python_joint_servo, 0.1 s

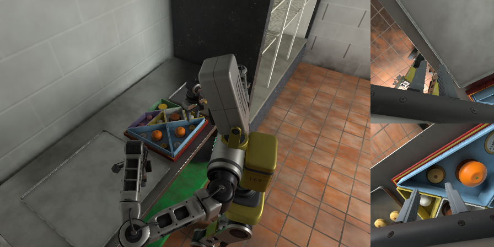R joints 85 85 -76 137 -84 96 87, 286 -302 88, 1 0 -100, 56 83 0, 47. L joints 95 48 -79 119 -80 101 97, 369 170 131, 0 0 -100, 43 -90 0, 22. Torso joints 417. Base. Camera 23 664 1031, 22 -68 -70, -96 -29 -1
right.servo_j([1.482, 1.482, -1.325, 2.398, -1.467, 1.682, 1.512])
right.gripper.move(0.047)
left.servo_j([1.652, 0.845, -1.383, 2.070, -1.398, 1.761, 1.687])
left.gripper.move(0.022)
torso.move(0.417)
base.move(0.000, 0.000, 0.000)

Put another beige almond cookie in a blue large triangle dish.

right.servo_j([1.468, 1.594, -1.315, 2.330, -1.460, 1.681, 1.440])
